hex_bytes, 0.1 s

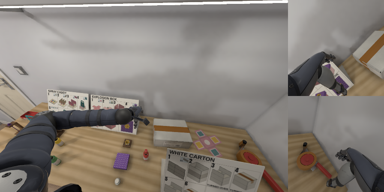R 713 541 105, -4 99 11, 94 0 34, 83, tips 15 -2 124, 21 97 126, 4 95 126, -12 96 122, -28 97 106. L -36 512 398, 5 99 16, -32 17 -93, 96, tips 15 12 123, 21 -106 124, 4 -106 126, -13 -107 122, -28 -105 102. Base. Camera 1570, 0 63 78, 100 0 0

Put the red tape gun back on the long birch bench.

8797A07718038117F4000800800800800800800800800800800800800800800800800800800800800800000800800800800800800800800800800800800800800800800800800
